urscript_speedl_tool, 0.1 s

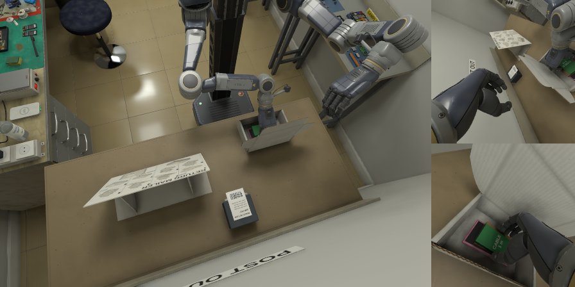R 270 923 425, 0 100 0, 29 0 -96, 53, tips 15 7 124, 21 75 126, 4 74 126, -12 74 122, -28 70 109. L 399 584 340, 12 91 -41, 96 0 28, 30, tips 16 -24 125, 21 -69 125, 4 -69 126, -13 -70 121, -27 -72 109. Base. Camera 983, 3 94 35, 100 -3 0

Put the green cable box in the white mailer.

speedl(in_tool([0.001, -0.028, -0.200, 0.00, 0.00, 0.00]), a=5) # right
rq_move(83) # right
set_thumb([0.000, 0.023, 0.000]) # right
set_index([0.000, 0.000, 0.000]) # right
set_middle([0.000, 0.000, 0.000]) # right
set_ring([0.000, 0.000, 0.000]) # right
set_little([0.000, 0.055, 0.000]) # right
speedl(in_tool([0.000, 0.000, 0.000, 0.00, 0.00, 0.00]), a=5) # left
rq_move(174) # left
set_thumb([0.000, 0.000, 0.000]) # left
set_index([0.000, 0.000, 0.000]) # left
set_middle([0.000, 0.000, 0.000]) # left
set_ring([0.000, 0.000, 0.000]) # left
set_little([0.000, 0.000, 0.000]) # left
set_base([0.000, 0.000, 0.00])
